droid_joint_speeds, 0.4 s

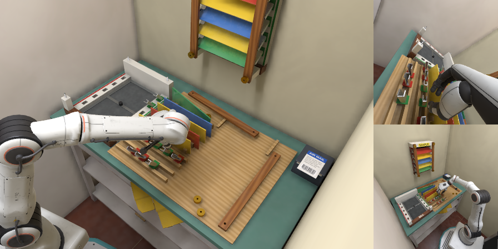R joints 42 12 99 24 82 -141, 561 -238 119, 24 -5 -97, 59 80 10, 26, tips 21 43 176, 34 90 178, 9 91 177, -14 57 94, -30 55 85. Torso joints 347. Base. Camera -129 -638 1034, 64 28 -72, 42 -91 2

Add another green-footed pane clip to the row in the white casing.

[0.00, -0.01, 0.01, 0.00, -0.02, 0.00, 0.81, 0.000, 0.000, 0.000, 0.000, 0.000, 0.000, 0.000, 0.000, 0.000, 0.000, 0.000, 0.000, 0.000, 0.000, 0.000, 0.000, 0.000, 0.000, 0.000]
